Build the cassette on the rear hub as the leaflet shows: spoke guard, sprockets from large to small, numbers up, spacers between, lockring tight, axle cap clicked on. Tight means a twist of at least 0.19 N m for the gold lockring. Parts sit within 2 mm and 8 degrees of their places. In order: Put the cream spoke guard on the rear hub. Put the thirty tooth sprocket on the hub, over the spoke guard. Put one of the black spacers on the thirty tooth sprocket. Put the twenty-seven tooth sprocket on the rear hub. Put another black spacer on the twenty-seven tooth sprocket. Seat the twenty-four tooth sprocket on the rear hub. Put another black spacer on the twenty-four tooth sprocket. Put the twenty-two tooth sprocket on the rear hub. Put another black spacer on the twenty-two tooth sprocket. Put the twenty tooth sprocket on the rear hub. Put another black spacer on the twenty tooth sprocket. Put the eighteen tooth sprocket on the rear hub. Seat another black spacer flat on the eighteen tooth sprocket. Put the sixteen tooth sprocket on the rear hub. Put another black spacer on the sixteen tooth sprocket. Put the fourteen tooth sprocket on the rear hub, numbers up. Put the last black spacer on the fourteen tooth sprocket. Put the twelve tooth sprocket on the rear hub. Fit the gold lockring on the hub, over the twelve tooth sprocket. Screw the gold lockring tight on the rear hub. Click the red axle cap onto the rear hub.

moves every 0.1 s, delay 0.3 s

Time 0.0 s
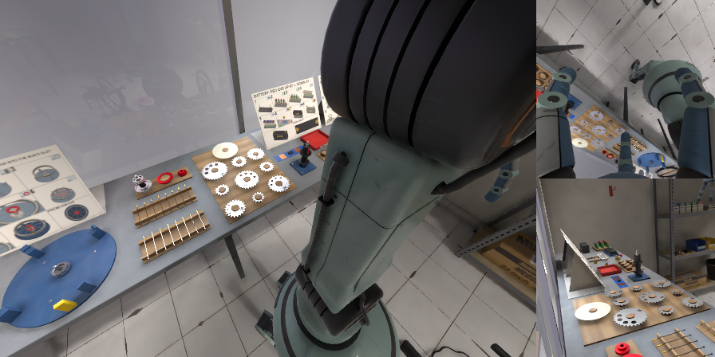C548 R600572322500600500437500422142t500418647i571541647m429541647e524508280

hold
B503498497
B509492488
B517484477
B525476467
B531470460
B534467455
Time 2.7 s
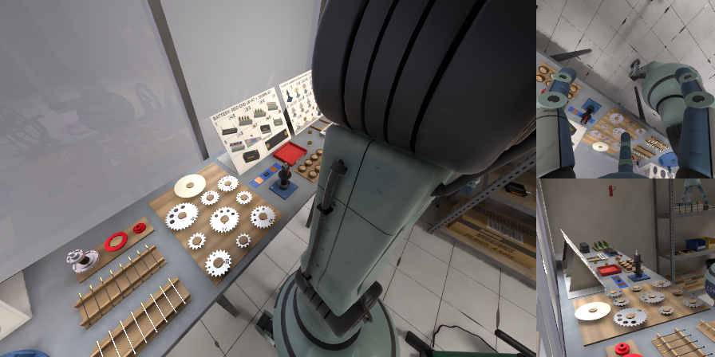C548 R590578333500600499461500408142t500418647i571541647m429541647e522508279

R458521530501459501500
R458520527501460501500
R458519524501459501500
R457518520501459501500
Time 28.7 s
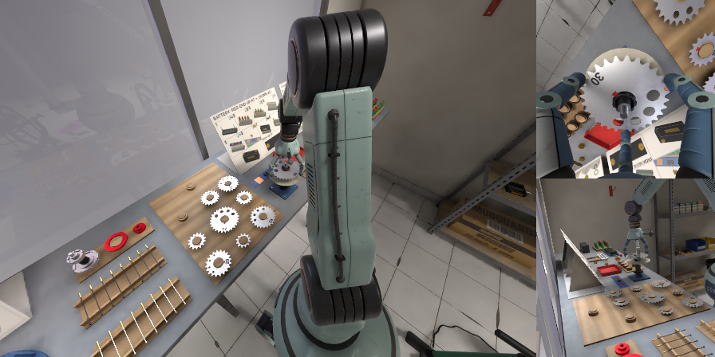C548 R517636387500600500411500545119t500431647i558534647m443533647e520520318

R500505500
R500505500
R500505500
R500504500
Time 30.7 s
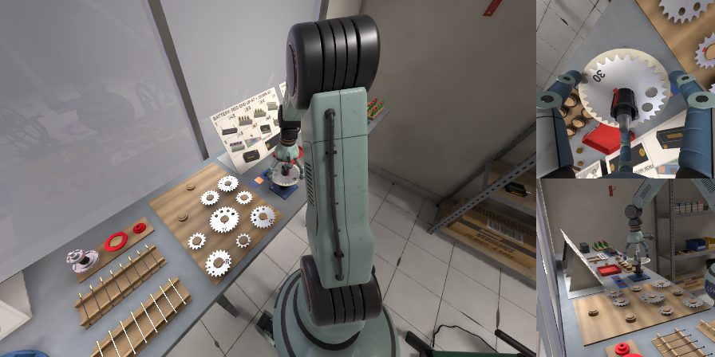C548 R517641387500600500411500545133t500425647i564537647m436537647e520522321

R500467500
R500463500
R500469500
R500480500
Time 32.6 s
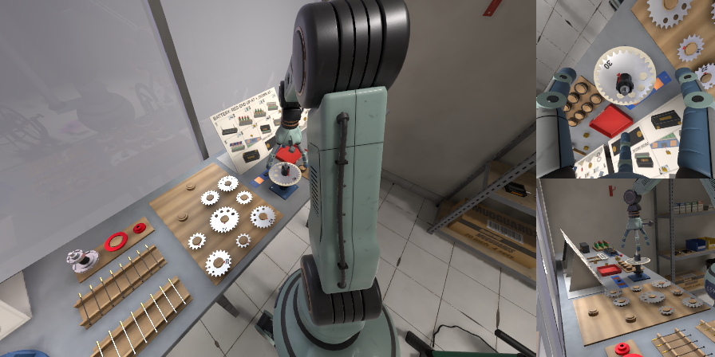C548 R517623387500600500411500545142t500418647i571541647m429541647e521517312

R525501528500489500500t500511499i491495499m510495499
R531502535500484500500t500507499i492495499m509495499
R532504535500482500500t500506500i491495500m510495500
R530507533501481500500t500505500i490494500m511494500
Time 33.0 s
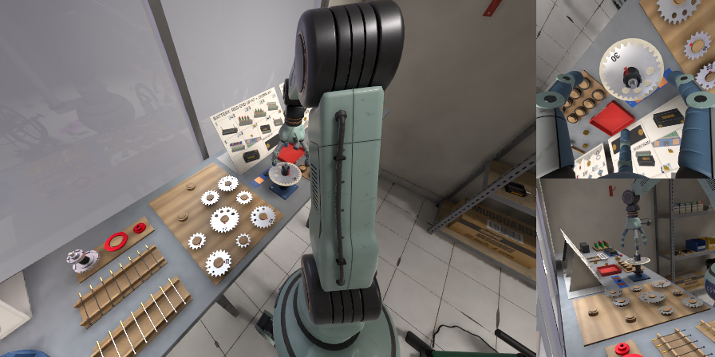C548 R522623392500600500408500540126t500429647i562535647m438535647e522518315

R527514530501481500500t500506500i489494500m511494500
R524521527501481500500t500507500i490494500m510494500
R518531521501481499500t500508500i490494500m510494500
R511540513501482499500t500508500i490494498m511494497
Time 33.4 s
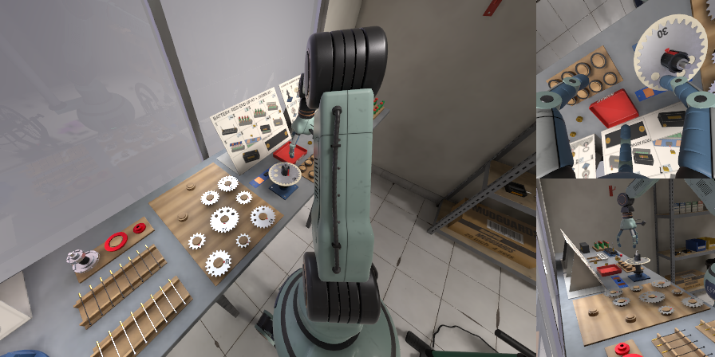C548 R535626407499600499401499513105t500436647i552530647m449529647e527525327

R504548505501485500500t500508500i490494494m510494493
R501550501501489500500t500509500i490494490m510494489
R500541499501494500500t500509500i490494488m509495489
R500530499t500512494i496498494m504498494
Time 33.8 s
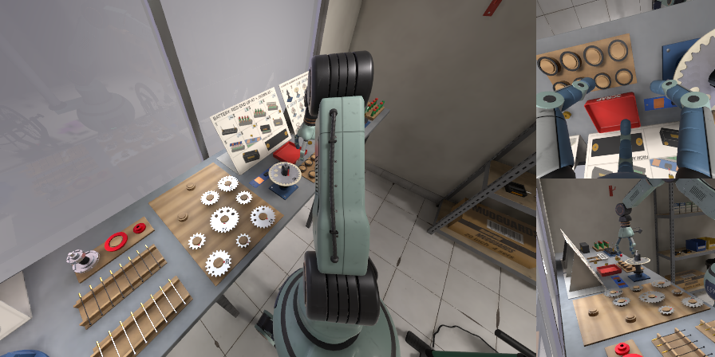C548 R542641415500600499401499486080t500446647i539522646m462522645e531535339

R500515500t500512490i496498495m503499496
Rt500512488
Rt500508495i497498498m503498498
Rt500502503i495497498m504497498
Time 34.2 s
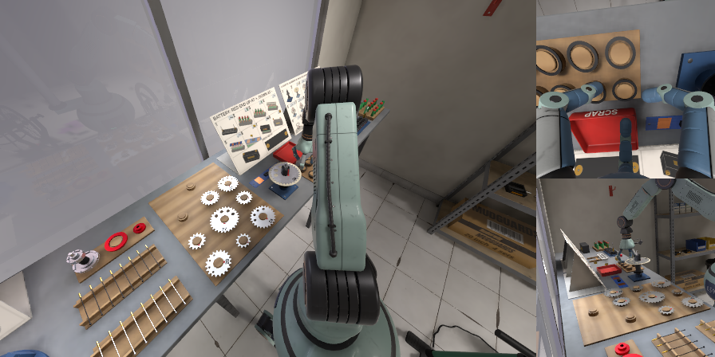C548 R542657415499600500402499478056t500459644i529516635m472516634e532542345

R500500500t500498502i500501500m499500500
R500504500t500501496
R500510500t500501495i502502501
R500514500499500499500t500502495
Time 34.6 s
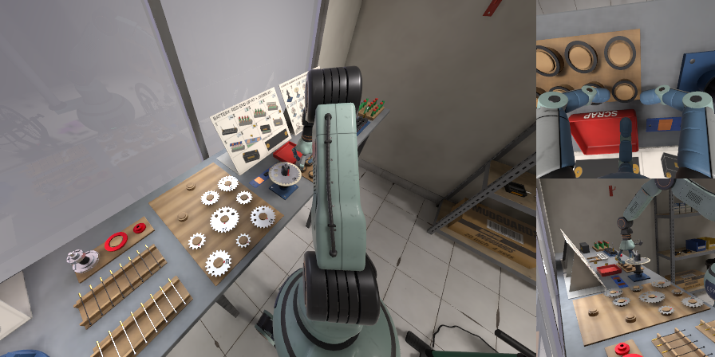C548 R542657415499600500402499478044t500467638i525514632m475515632e532543345

R500516500i501500500
R501514500
R501510500
hold
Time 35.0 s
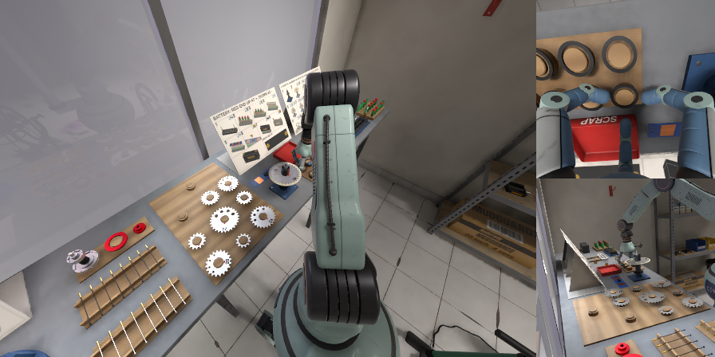C548 R542662415500600499402500478047t500468633i527516633m473516632e532545347

hold
R500500500
hold
Rt500504500i496497500m504498500
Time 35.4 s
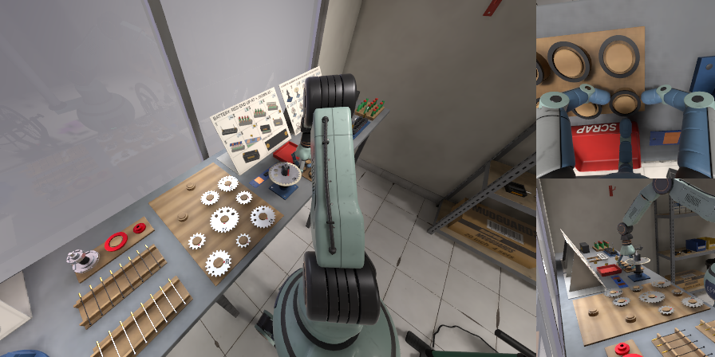C548 R543665415500600499402500478047t500469632i527516633m473516632e532547349

hold
Ri496498500m504498500
Rt500506500i496498500m504498500
Ri496498500m504498500
Rt500499500i499500500m501499500
Rt500501499i497498498m503498498
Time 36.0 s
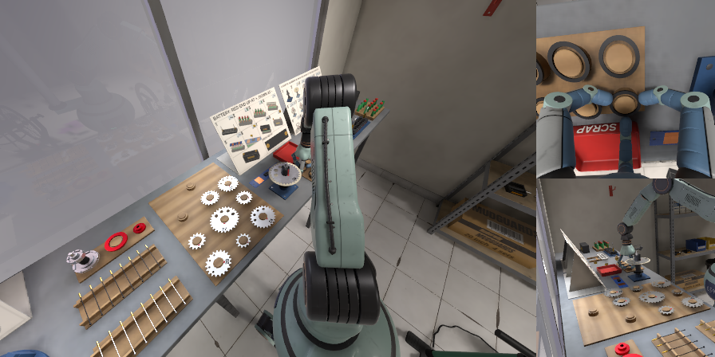C548 R543665415500600499402500478040t500472632i524513633m476514632e532547349

Ri496497497m503497497
Rt500502499m503498498
Ri496498498
hold
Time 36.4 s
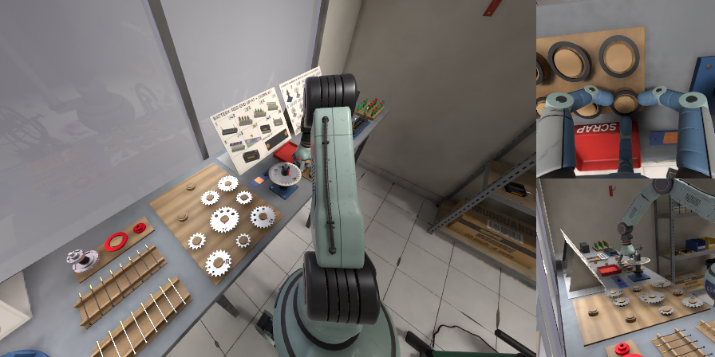C548 R543665415500600499402500478038t500473633i523513633m477514633e532547349

hold
R500499500
R500498500
R500496500
R500494500
R500486500
R500476500
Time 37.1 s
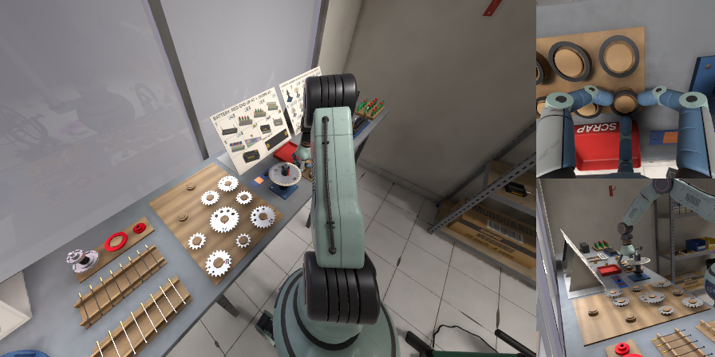C548 R543665415500600499402500478038t500473633i523513633m477513632e532547348

R500462500
R500452500
R499447499
R496448495
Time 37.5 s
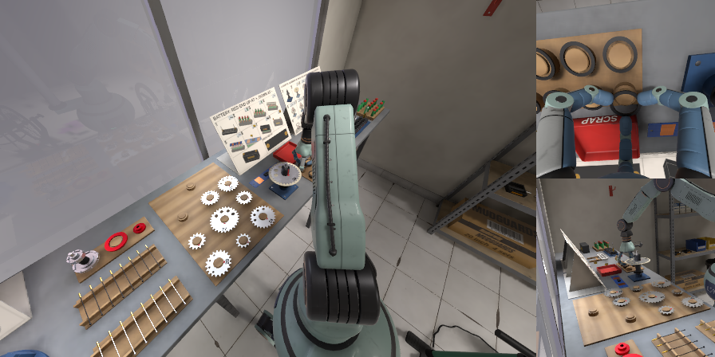C548 R542658415500600499402500478038t500473633i523513633m477513632e532544346

R489457488
R482467481
R473478472
R467487464
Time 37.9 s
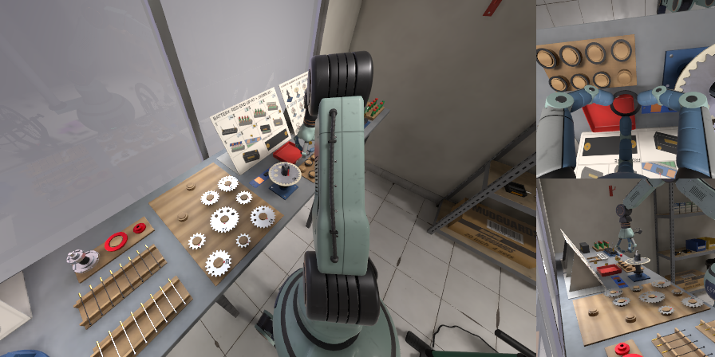C548 R542636414500600500402500478038t500473633i523513633m477513632e531534337

R464495460500500501500
R465501460
R471508467
R479514477
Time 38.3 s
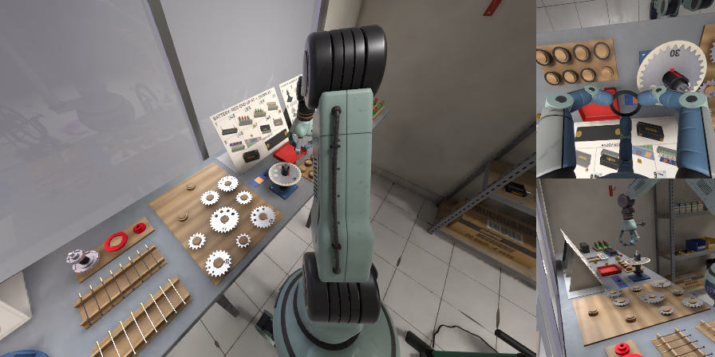C548 R531626402500600500402500478038t500473633i523513633m477514632e526524325

R488519488
R496520496
R500513500
R500505500
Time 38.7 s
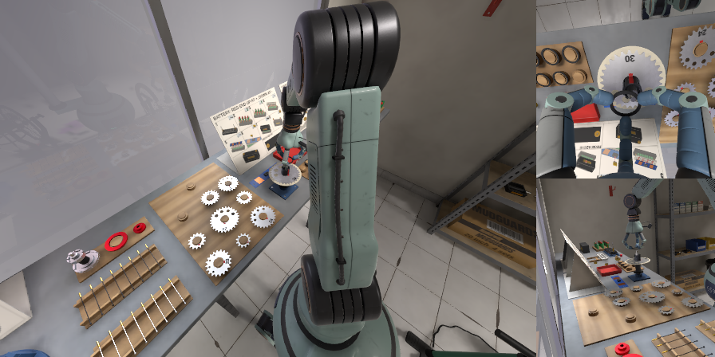C548 R519629388500600500402500478038t500473633i523513633m477514632e521518315

hold
hold
hold
R501500500
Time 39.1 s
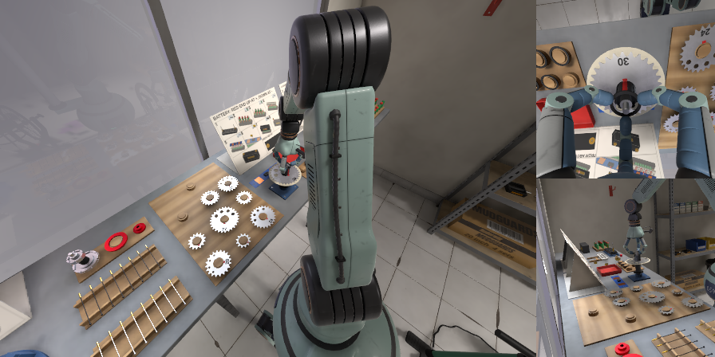C548 R517635387500600500402499478038t500473633i523513633m477514632e520520317

R501501499
R500503499
R500504500
R500505500
R500505500
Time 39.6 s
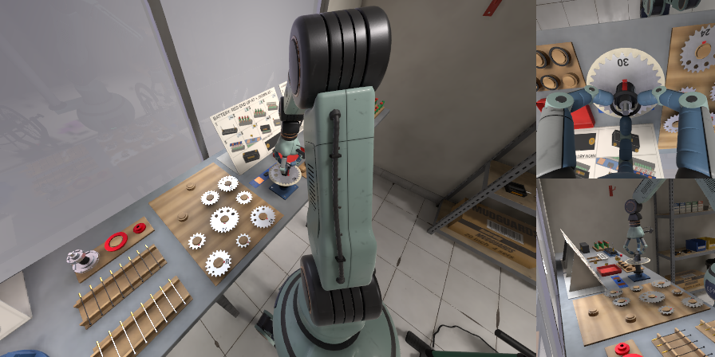C548 R518635387499600500402499478038t500473633i523513633m477514632e520520317

R500505500
R500505500
R500505500t500503498i497499499m502498499
R500505500
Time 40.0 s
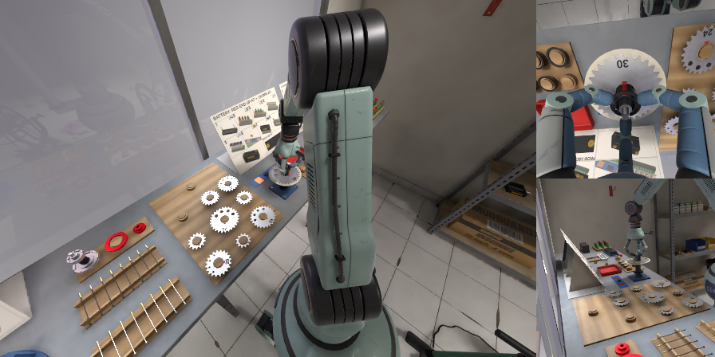C548 R518637387499600500402499478038t500473633i523513633m477514632e520520318

R500505500
R500506500
R500506500
R500505500
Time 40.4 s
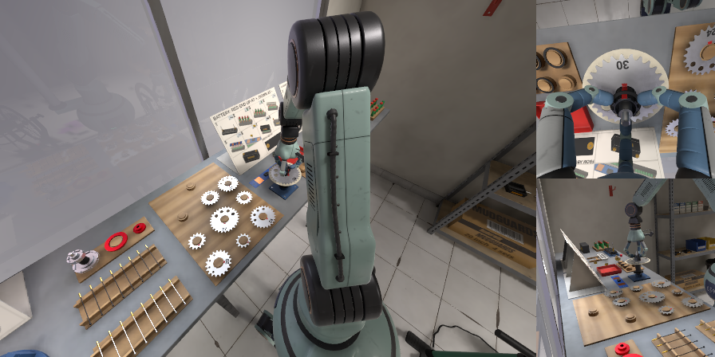C548 R518639387499600500402499478037t500473632i523513633m477514632e520521320

R500505500
R500505500
R500505500
R500505500
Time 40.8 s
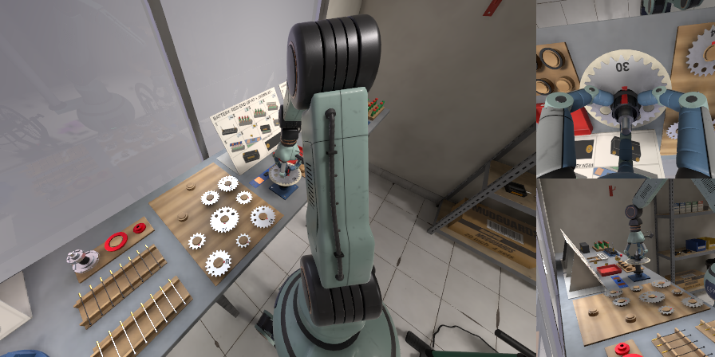C548 R518641387499600500402499478038t500473632i523513633m477514632e520522321

hold
R500501500
hold
hold
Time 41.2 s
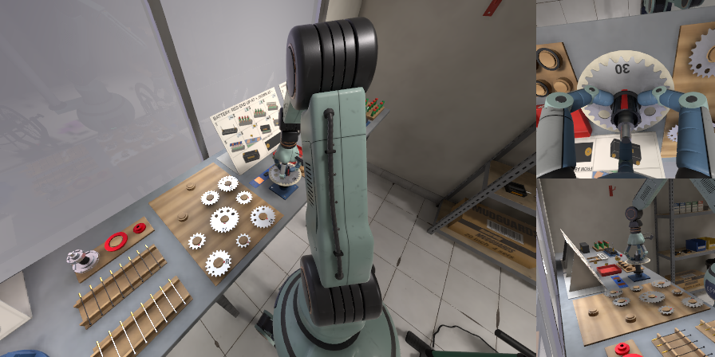C548 R518644387499600500402499478038t500473632i523513633m477514632e520523322

Rt500501499i498499499m501499499
Rt500500501i499500500m501500500
Rt500498500i502501500m498501500
Rt500495500i504502500m496502500
Rt500496500i505503500
Rt500497500i503502500
hold
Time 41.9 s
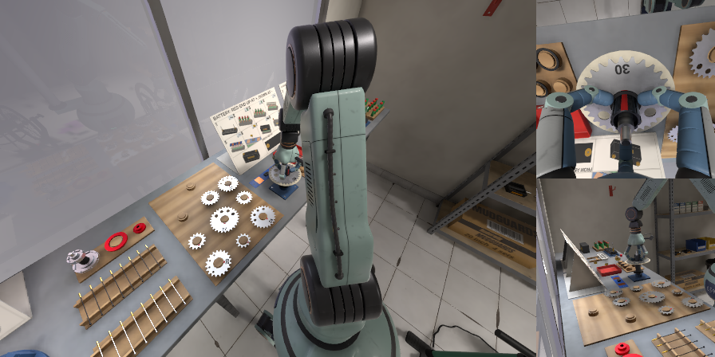C548 R518644387499600500402499478038t500473632i523513633m477514632e520523322

hold
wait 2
R500498500
R500494500
R500486500
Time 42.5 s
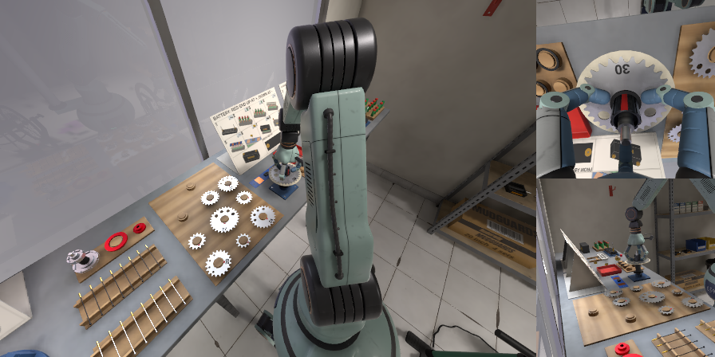C548 R518644387499600500402499478047t500469632i527516633m473516633e520523322

R500477500
R500469500
R500464500
R500467500
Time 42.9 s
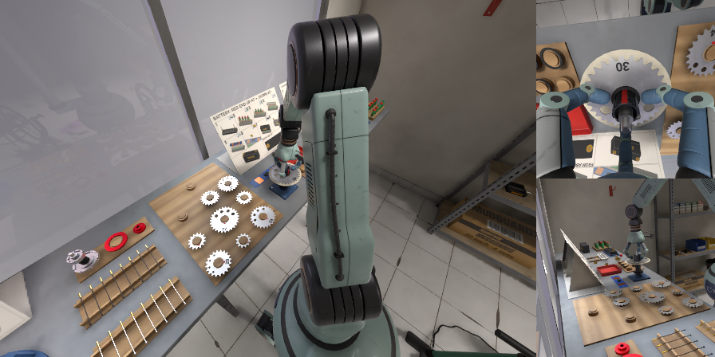C548 R518640387499600500402499478047t500469632i527516633m473516633e520522320

R500476500
R500487500
R500495500
R500499500
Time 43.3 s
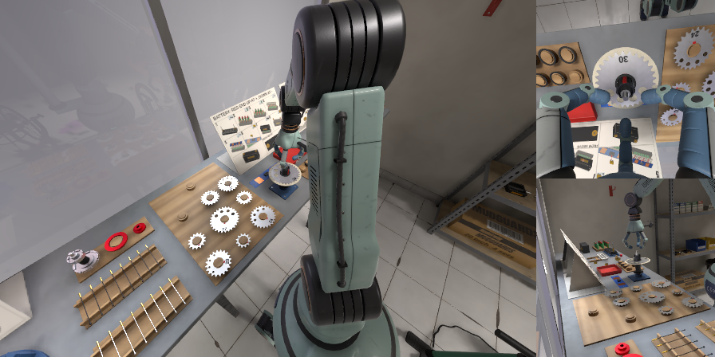C548 R518625387499600500402499478047t500469632i527516633m473516633e521517313

hold
hold
R491500494t500496507i511506514m489506514
R481500486500501500500t500481514i521512514m479512514
R469500478500503500500t500470513i526515511m475515511
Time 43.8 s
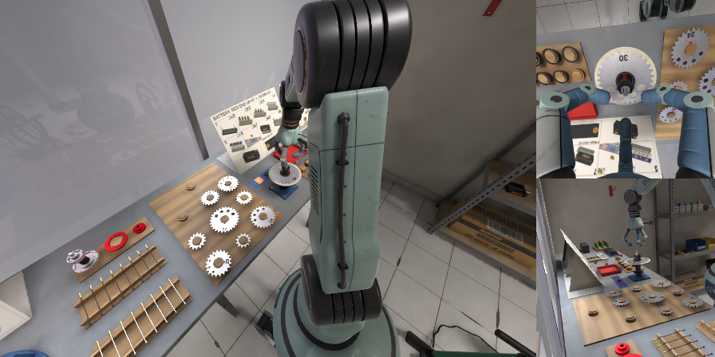C548 R518623387499600500402499478047t500469632i527516633m473516633e521517312

R461500472500505500500t500469507i523513503m477513503
R457500470500506500500
R456500469500507500500
R456501469500507500500t500496499
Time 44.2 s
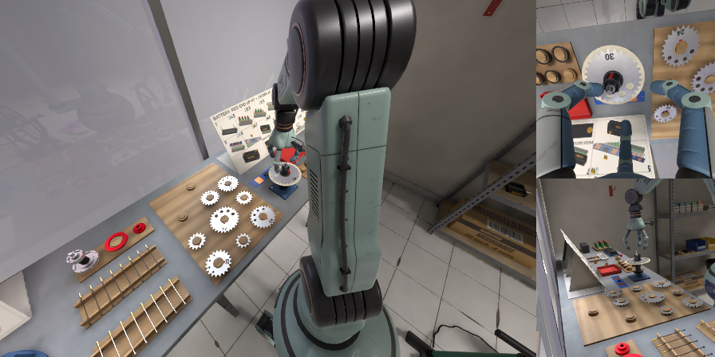C548 R510623381500600500402500480086t500452645i545526647m455526646e519515307

R457503469499507501500
R457507469499508501500t500499500
R457512470499508501500
R459519471500508501500
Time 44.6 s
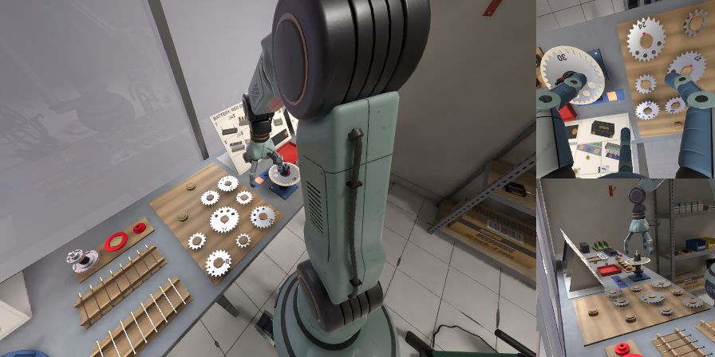C548 R491623368501600501400501490121t500432646i559534647m441534647e515513299

R462526473500507501500
R467534477499507501500
R471541480499506501500
R475545483500505501500
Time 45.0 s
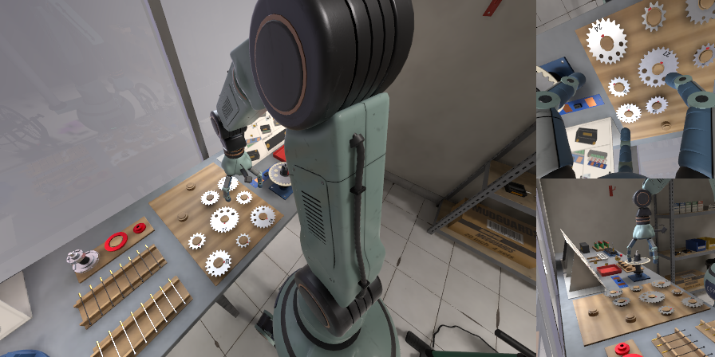C548 R473629355501600500400501502122t500431646i560534647m440534647e511513297

R479544486500503501500
R487536491
R494527496500501501500
R499514499
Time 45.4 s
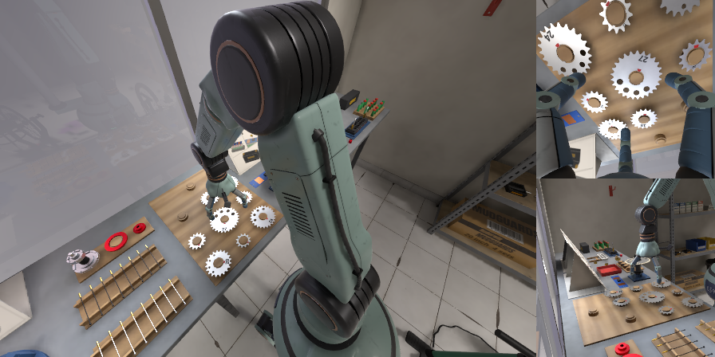C548 R460645345500600500401500511122t500431646i560534647m440534647e500518303

R500505499
hold
hold
R500506501
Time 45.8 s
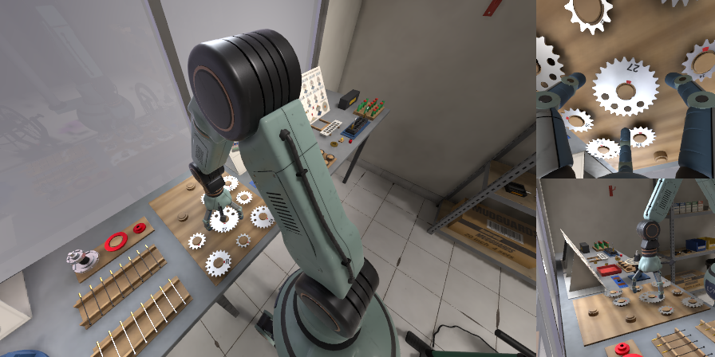C548 R456657343500600500401500513122t500431646i560534647m440534647e493523308

R500513501
R499516500500499500500
R499514500
R500508500
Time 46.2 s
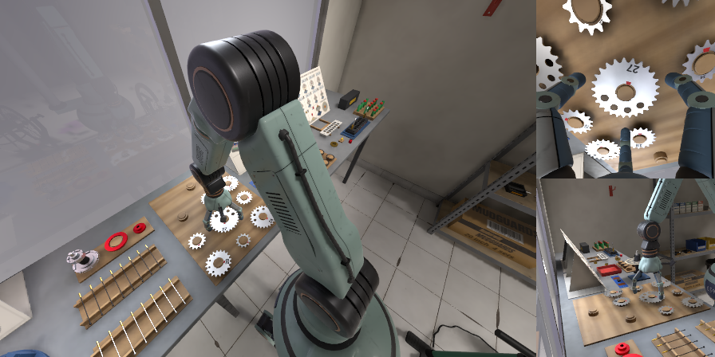C548 R456658343500600500401500513122t500431646i560534647m440534647e493524308

hold
hold
hold
Rt500506500i497498500m504498500
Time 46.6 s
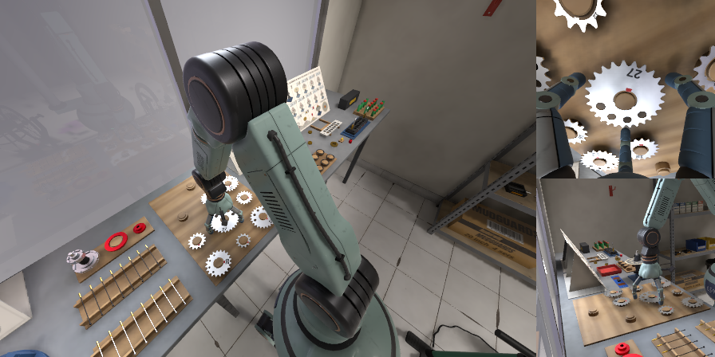C548 R456664343500600500401500512122t500431646i560534647m440534647e490527311

hold
Ri497498500m504498500
Ri497498500m504498500
Rt500501500i497498500m504498500
Rt500497500i497498500m504498500
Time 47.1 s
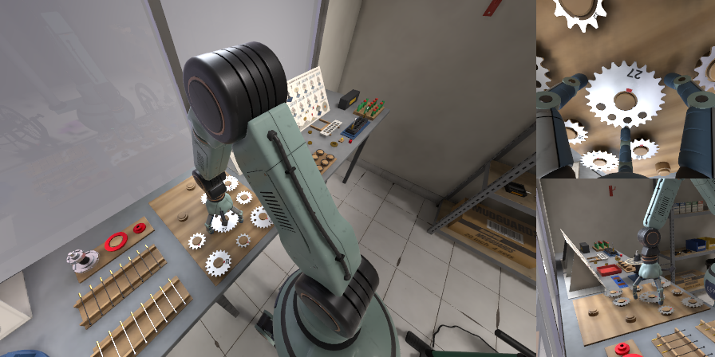C548 R456664343500600500401500512116t500435646i558533647m443533647e490527311

Ri496498500m504497500
Rt500501500i499500500m502499500
Rt500506501i495497501m506497501
hold
Rt500506500i493497500m507496500
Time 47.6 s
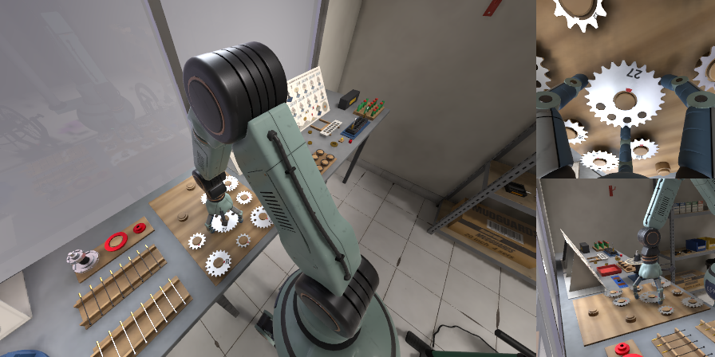C548 R456664343500600500401500512110t500434646i554531647m447530646e490527311

Rt500505500
hold
hold
Rm506497501
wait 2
R499499500
R499498500
R500498500
R500497500
R500497500
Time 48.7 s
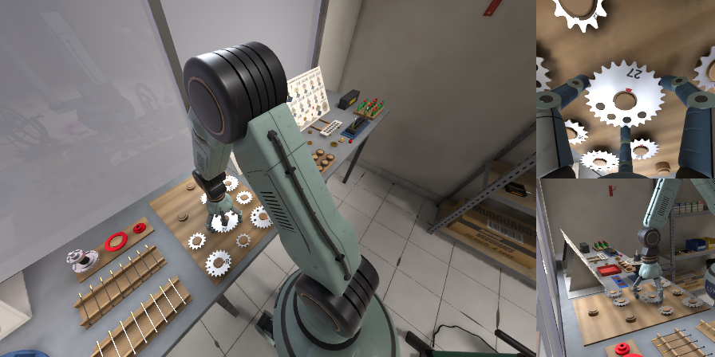C548 R456663343500600500401500512108t500437647i553531647m448530647e490527311

R500497500
R500498500
hold
hold
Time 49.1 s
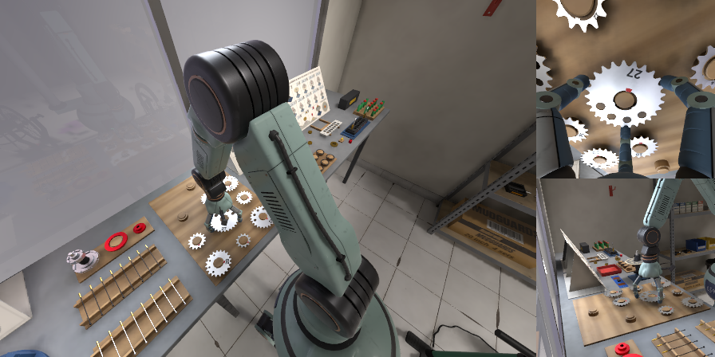C548 R456662343500600500401500512108t500437647i553531647m448530647e490526310

R500489500
R502478501
R507466505500497500500
R514459509500493500500
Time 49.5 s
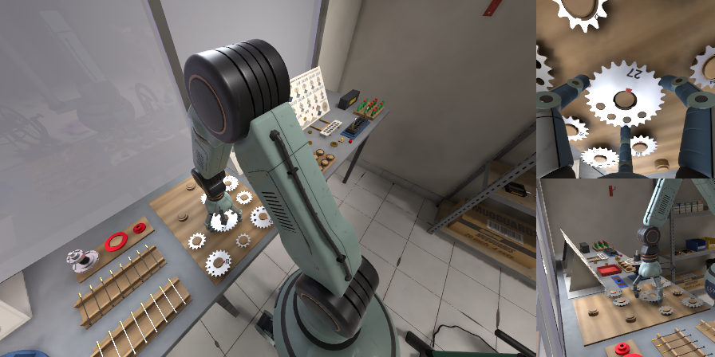C548 R456662343500600500401500512108t500437647i553531647m448530647e491526310

R518455513500491500500
R521455515499489499500m507497500
R525459518499488499500
R529464520500488499500
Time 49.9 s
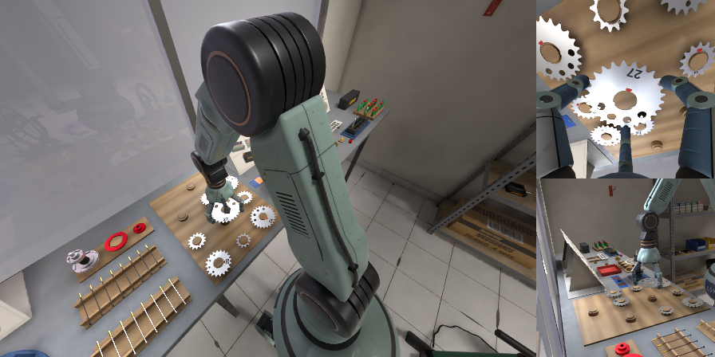C548 R461644347499600500400499503108t500437647i553531647m448530647e502517302

R533470524500487500500
R537478526500487499500
R539485528500487499500
R540490529500487499500
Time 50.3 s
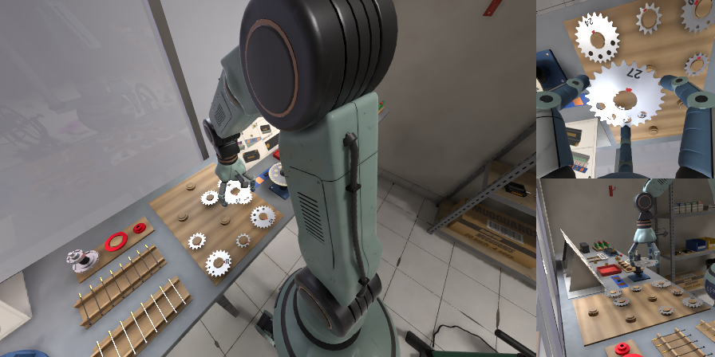C548 R471629354499600500401499487108t500437647i554531646m448530647e510513297

R542495530500487499500
R542498530501487499500
R542500529501488499500
R542500529500489499500
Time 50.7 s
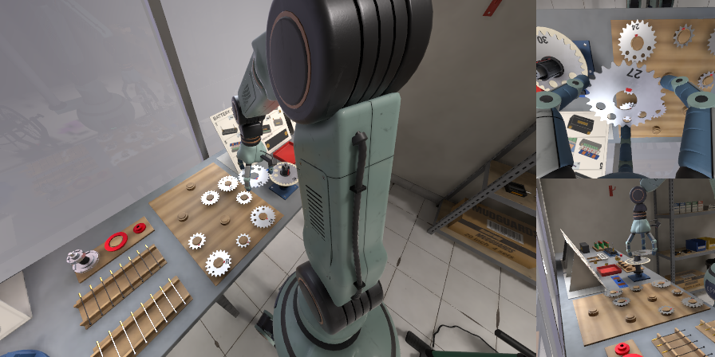C548 R491623368499600499406499465108t500437647i554531646m448530647e515513299

R541502530500490500500
R538506528501491500500
R529512520501494499500
R517518511
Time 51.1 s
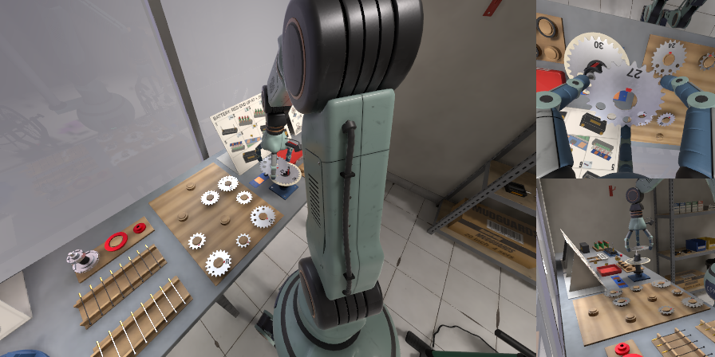C548 R507622379499600499413499451108t500437647i554531646m448530647e518514305

R507521505
R501520502
R499512500
hold
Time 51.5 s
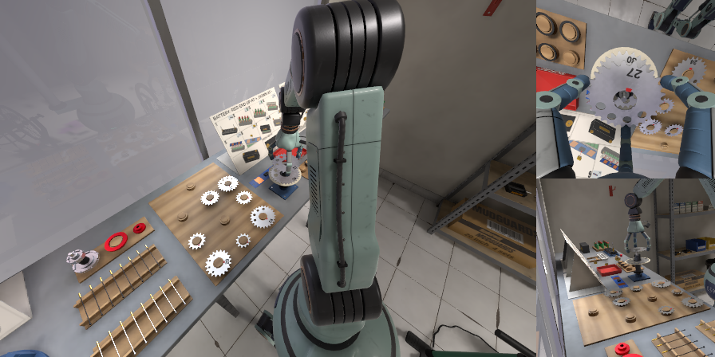C548 R518630387499600499416499445108t500437647i554531646m448530647e521518315

hold
hold
hold
R499500501500499500500
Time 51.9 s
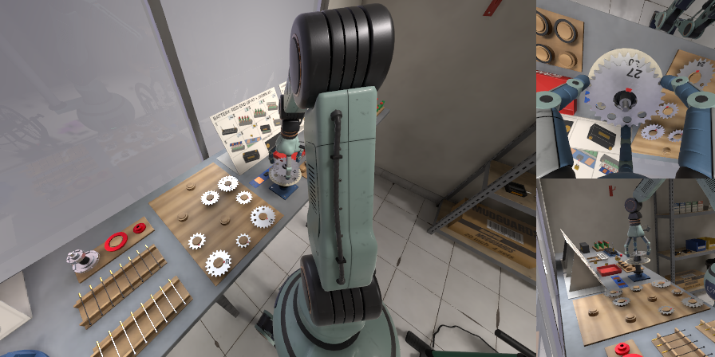C548 R518633387500600500416500445108t500437647i554531646m448530647e520519316

R499501501
R499503500
R499504500
R500504500
R500504500
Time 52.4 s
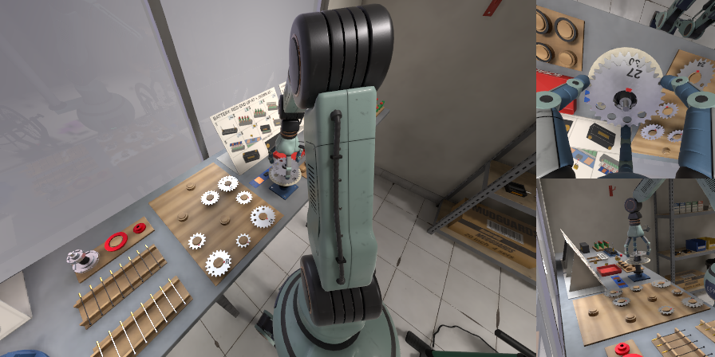C548 R517633387500600500417500444108t500437647i554531646m448530647e520519316

R500505500
R500505500
R500505500
R500504500
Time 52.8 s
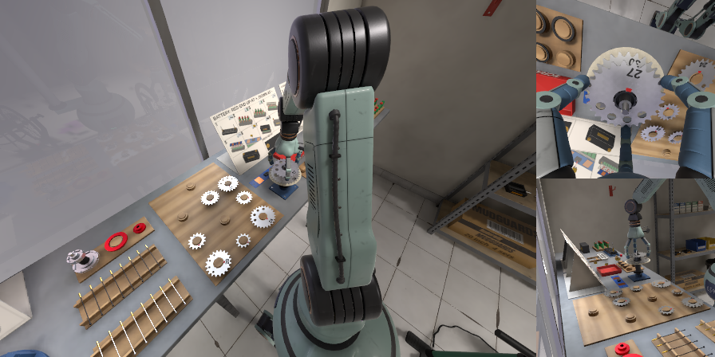C548 R517635387500600500417500445108t500437647i554531646m448530647e520520317

R500504500
R500505500
R500505500
R500504500
